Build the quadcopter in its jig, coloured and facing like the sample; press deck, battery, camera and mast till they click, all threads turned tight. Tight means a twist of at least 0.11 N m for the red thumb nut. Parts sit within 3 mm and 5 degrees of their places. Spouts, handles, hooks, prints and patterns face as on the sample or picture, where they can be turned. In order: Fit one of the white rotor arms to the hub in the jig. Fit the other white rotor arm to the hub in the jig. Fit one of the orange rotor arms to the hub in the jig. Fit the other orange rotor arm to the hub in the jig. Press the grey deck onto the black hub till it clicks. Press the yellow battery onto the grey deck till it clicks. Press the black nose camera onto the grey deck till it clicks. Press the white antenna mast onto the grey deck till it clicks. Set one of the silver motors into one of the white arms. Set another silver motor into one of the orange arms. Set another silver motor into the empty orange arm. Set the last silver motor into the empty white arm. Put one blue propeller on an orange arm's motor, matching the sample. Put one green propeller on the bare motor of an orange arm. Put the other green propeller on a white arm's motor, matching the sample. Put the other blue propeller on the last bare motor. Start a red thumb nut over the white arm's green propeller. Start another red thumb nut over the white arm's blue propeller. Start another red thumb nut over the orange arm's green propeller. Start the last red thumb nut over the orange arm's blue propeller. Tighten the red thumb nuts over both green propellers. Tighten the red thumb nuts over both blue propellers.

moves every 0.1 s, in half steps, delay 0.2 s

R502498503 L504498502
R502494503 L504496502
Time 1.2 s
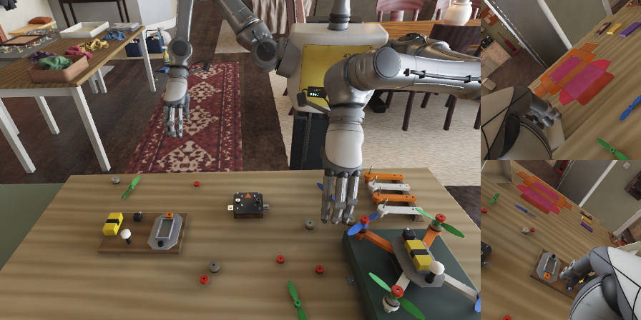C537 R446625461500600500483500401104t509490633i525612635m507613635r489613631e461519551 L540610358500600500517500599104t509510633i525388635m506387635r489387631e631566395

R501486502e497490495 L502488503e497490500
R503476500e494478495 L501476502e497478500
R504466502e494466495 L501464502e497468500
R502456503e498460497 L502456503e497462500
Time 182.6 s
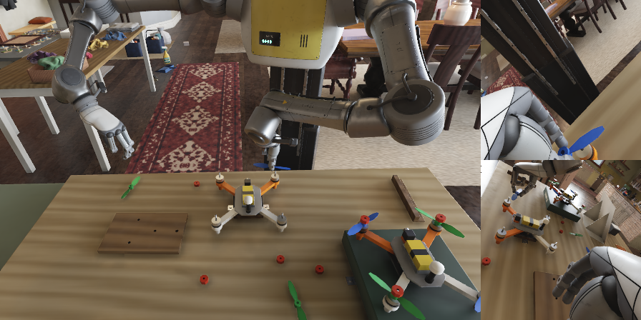C537 R402630430500600500585500448039t514523634i526578635m507578635r489543571e382539515 L514653441501600499488499401003t516463634i517436635m507452568r489453560e579577380

L384494513500438503500
L387500513501440504500
L396512512501446504500
L431528509500462503500
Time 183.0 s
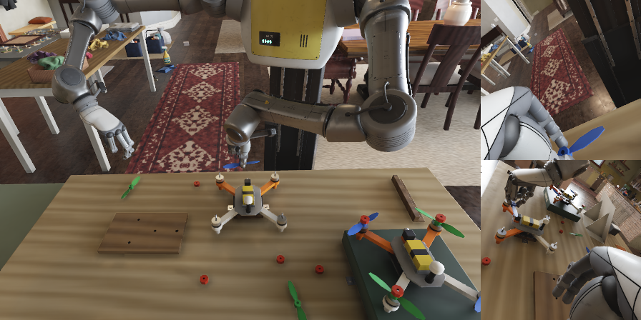C537 R402630430500600500585500448039t514523634i526578635m507578635r489543571e382539515 L488652443502600500533499406003t516463634i517436635m507452568r489453560e570585385

L465540505500478503500
L490530502
hold
L503500500t501492498i501508498m500500499
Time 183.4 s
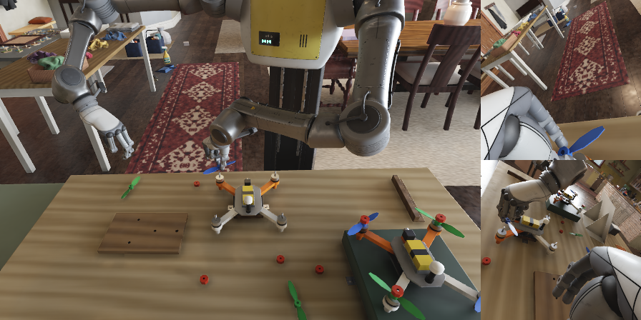C537 R402630430500600500585500448039t514523634i526578635m507578635r489543571e382539515 L475658445502600501554500416003t516463634i517436635m507452568r489453560e566592391

Lt501495499i501505499
L501500502t501497499i501504499m500500501r500501501
L502506503501500504500m500501503r500501502
L503514505505502507500r500501503
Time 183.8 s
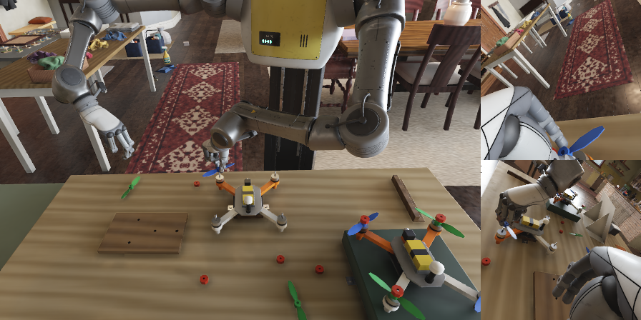C537 R403630430500600500585500448039t514523634i526578635m507578635r489543571e382539515 L475659445501600501555500416003t516463634i517436636m507452568r489453560e566592392

L502516503m500500503
L502514503
L501508502
hold
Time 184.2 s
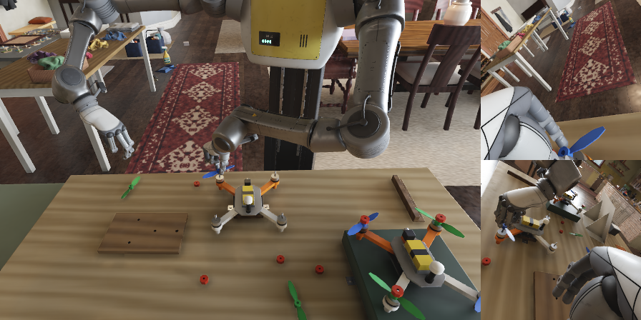C537 R403630430500600500585500448039t514523634i526578635m507578635r489543571e382539515 L475662446498600503554504416003t516464634i517436636m507452571r489454563e567594393

L503498500
hold
hold
hold
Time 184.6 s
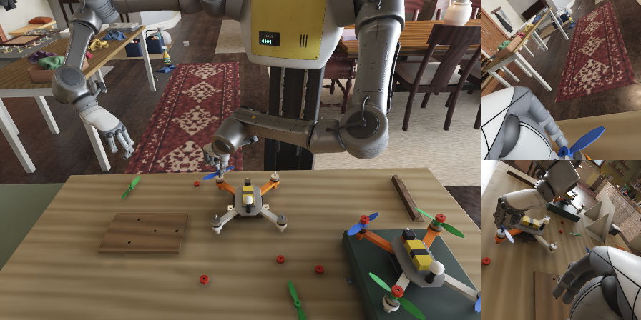C537 R402630430500600500585500448039t514523634i526578635m507578635r489543571e382539515 L474663446498600503554504416004t516464634i517436636m507452572r489454563e567595393

L503508500
L503518500
L502520503
L502516503
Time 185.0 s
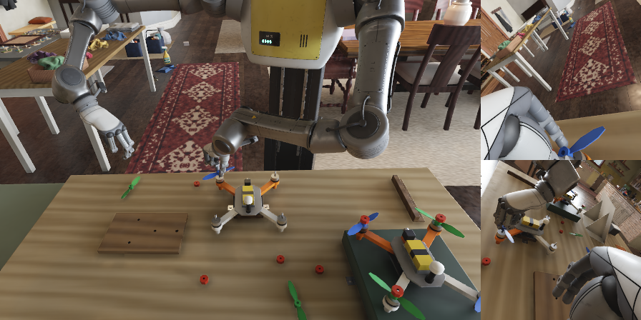C537 R402630430500600500585500448039t514523634i526578635m507578635r489543571e382539515 L474664445498600503554504416004t516464634i517436636m507452572r489454563e567595394

hold
hold
Lt502494499
Lt502493498i500505498m500500499
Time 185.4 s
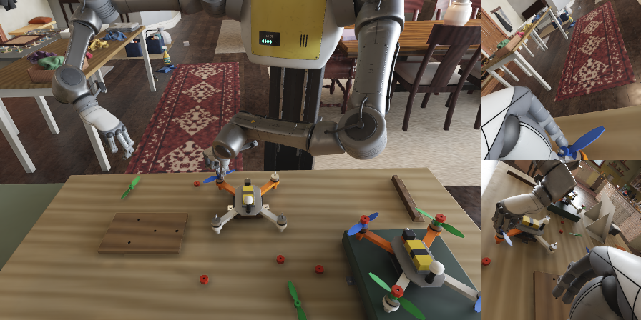C537 R403630430500600500585500448039t514523634i526578635m507578635r489543571e382539515 L474666446498600503554504416004t516464634i517436635m507452572r489454563e567596394

Lt502492498i500507498m500500498r500500498
Rt499497501i499505501m500495498 Lt502492498m500500497
Rt498487502i497516502m499482487 Lt502492498r500499498
Rt496476501i495526501m499470465 Lt502492498m500500498
Rt496473498i494524499m500476455
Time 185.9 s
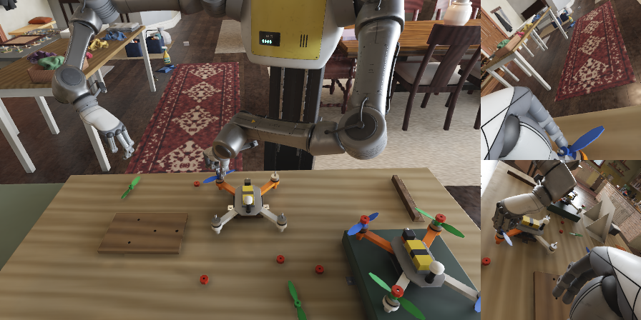C537 R403630430500600500585500448041t514521635i525581636m507575633r489543571e382540515 L474667446498600503554503416003t516463634i517436635m507452570r489454562e567596394

Rt497480497i494518497m501489462
Rm501497484
Rm500499494
Rm500500497
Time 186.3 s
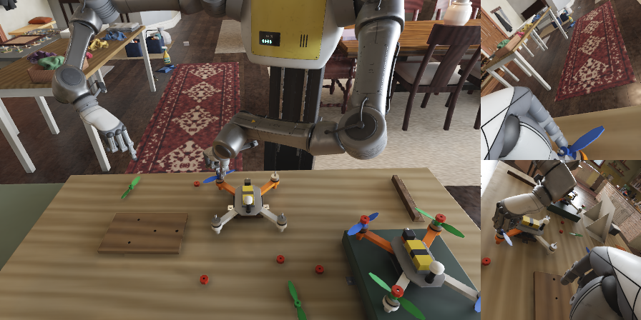C537 R403630430500600500585500448070t509492634i518610635m506547585r489543571e382540515 L474666446498600503554503416003t516463634i517436635m507452568r489453561e567596394

R502500503t500504501i499499501 Lt502494499i501505499r500500499
R496518512500494500500t501507501i499495501 Lt500498500i500502500
R489540522500488500500t502510501i500492501 Lt500501500i500499500r500500501
R480564534500484500500t502511500i500491501 Lr500500501
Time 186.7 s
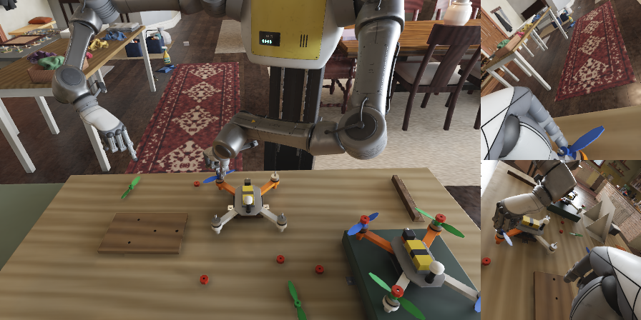C537 R402630430500600500585500448070t509492634i517611635m507547581r489543571e382540515 L474666446498600503554503416003t516463634i517436636m507452568r489453561e567596394

R475582544500480500500t502509500i500490500 Lt500501500
R474592550500476503500t502509500i500490500 Lt500501500i500499500
R472596551500476503500t502509500i500490500e508556487 L503500500t499503500i499497500
R475594547501478502500t502510500i500489500e509558479 Lt499506500i499493500m500500502r500501503
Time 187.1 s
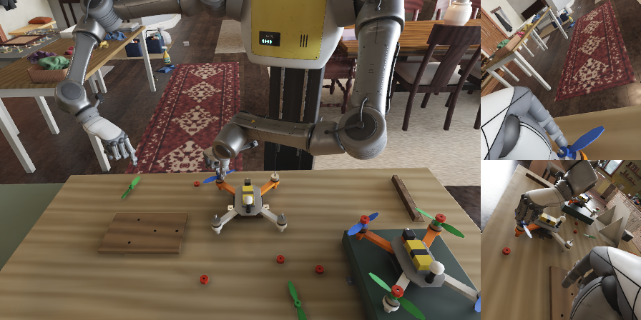C537 R397646438501600500592499460051t511505634i516598636m507547581r489543571e383550515 L474667446498600503554503416005t516465634i517435636m507452568r489453561e567596394

R478592542501480502500t502510500i500489500 L503494500t499508500m500500505r500502505
R488576528501486502500t502509500i500489500 L503472500t499504500m500501504r500501506
R496556515t502508500i500490500 L506446498t500501500m500501507r500501505
R501528504500498503500t501507500i500495500 L521426481500492500500t500499500m499500505r500501505
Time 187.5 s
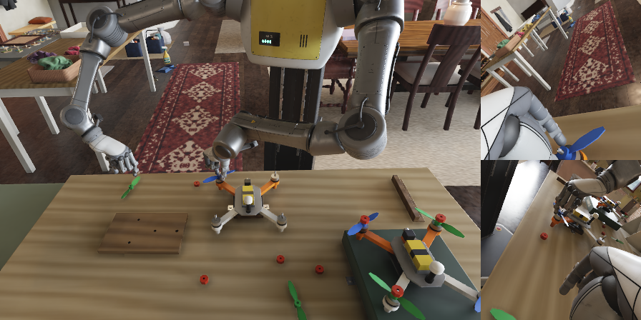C537 R392666448501600500597499475033t513517634i516585636m507547581r489543571e385563511 L474666445498600503554504416015t515472634i516429636m507452571r489455565e567596394

Rt501507500i500494500 L536416458500484500500t500499500m499499504
Rt500499499i500496499 L557432431500476500500m500500502r500501502
Rt500506499i501487498m500500498r500500499 L570452412500472500500m500500502
Rt500501500i499498500m500501500r500500501 L575466405500468500500m500500502
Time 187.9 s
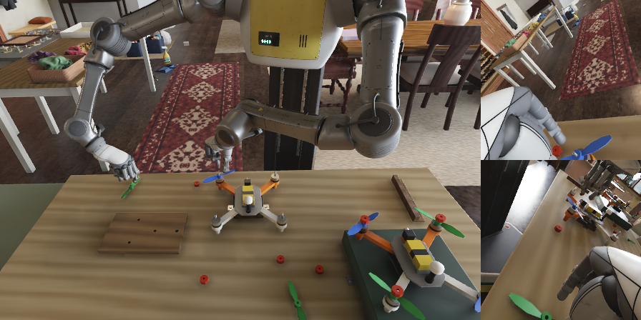C537 R391672448500600500597500477020t515526634i517576636m507547580r489543571e386565511 L479650439497600502560503420015t515471634i516428636m507452577r489456571e579589386

R501498502t500502501m500500501r500500501 L577470404499468498500m500500502
Rt500502500i500499500m500500501 L577472404500468497500m500500502
Rt500501500i500501500 L577472404500466497500
L580472409499466498500
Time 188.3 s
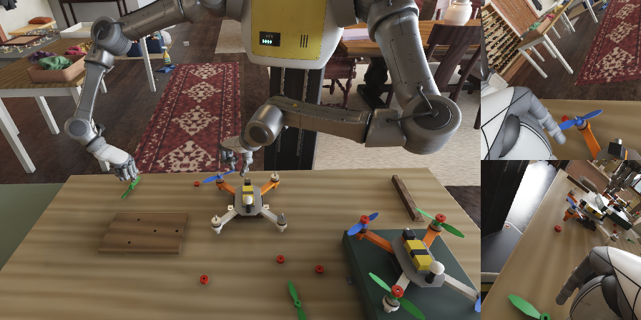C537 R391672448500600500597500477017t515527634i516573635m507547580r489543572e386566511 L495643418497600501577503436015t515471634i516428636m507453579r489457571e603582383

L588474414500466500500
R504498502500500500500 L595478419500464500500
L598482424499464498500
L601484429499462498500
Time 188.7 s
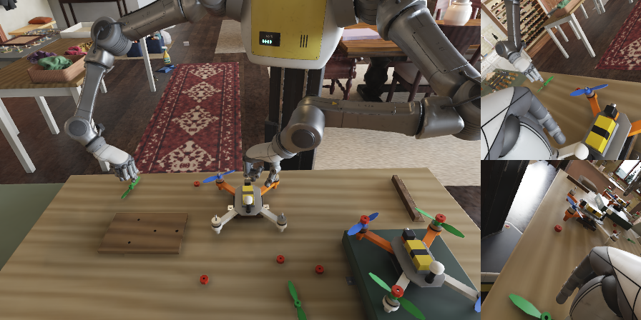C537 R391672448500600500597500477015t515528634i517573635m507547580r489543572e386566511 L513637399497600501591503458015t515471634i516428636m507453580r489457571e626573386

L603486435499462498500
L610488440499462498500
L612490443499462498500e582442547
L613492445500462500500e574442550
